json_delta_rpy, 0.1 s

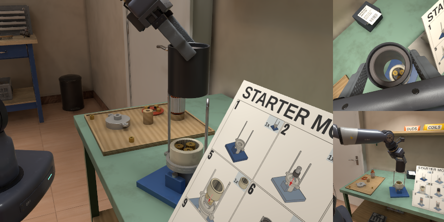R 565 -78 300, 67 -1 -74, -1 -100 0, 76. Camera 577 -656 394, -9 93 -35, 100 9 -1

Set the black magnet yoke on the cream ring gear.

{"arm": {"position": {"x": 0.2, "y": -0.1, "z": -11.3}, "grip": 0.60}}
